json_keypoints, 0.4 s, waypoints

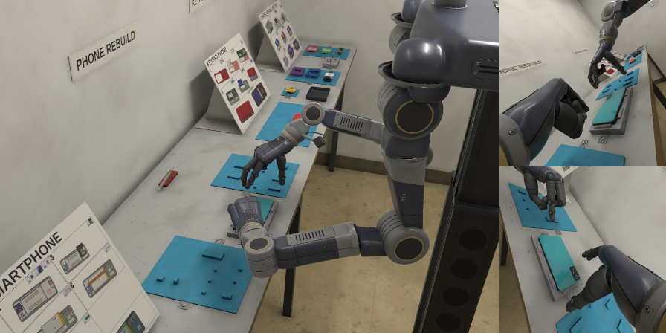R 419 -87 84, 14 11 -98, 74 64 18, 96, tips 15 -12 123, 24 104 125, 7 106 125, -10 40 66, -21 39 59. L 416 94 85, 34 -64 -68, -32 60 -73, 0, tips 21 -44 80, 18 -48 124, 6 -43 74, -10 -40 66, -22 -39 60. Base. Camera 120 1131 849, 24 -84 -49, -96 -28 2
{"right": {"points": [401.6, -100.1, 201.9, 375.5, -124.5, 73.5, 461.9, -49.8, 94.2], "thumb": [14.7, -12.0, 123.0], "index": [23.7, 104.4, 124.8], "middle": [6.7, 106.2, 125.3], "ring": [-9.8, 40.0, 66.2], "little": [-21.4, 39.2, 59.3]}, "left": {"points": [375.3, 171.3, 167.6, 413.2, 100.1, 78.2, 419.6, 88.0, 92.8], "thumb": [21.4, -44.1, 80.2], "index": [17.6, -47.6, 124.5], "middle": [5.9, -43.4, 74.4], "ring": [-10.0, -40.0, 65.9], "little": [-22.5, -38.5, 59.5]}, "base": [0.0, 0.0, 0.000]}

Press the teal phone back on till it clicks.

{"right": {"points": [378.6, -202.4, 187.5, 388.0, -185.5, 55.6, 439.0, -104.1, 120.8], "thumb": [14.9, -12.2, 123.3], "index": [23.7, 106.3, 124.4], "middle": [6.6, 106.4, 125.3], "ring": [-9.9, 40.2, 65.5], "little": [-20.9, 39.0, 58.7]}, "left": {"points": [384.2, 89.9, 151.7, 421.4, 19.4, 61.4, 427.9, 7.2, 75.8], "thumb": [21.3, -44.6, 80.9], "index": [16.9, -47.2, 124.1], "middle": [5.9, -43.1, 74.4], "ring": [-10.1, -40.1, 66.6]}, "base": [-0.1, 0.1, 0.000]}
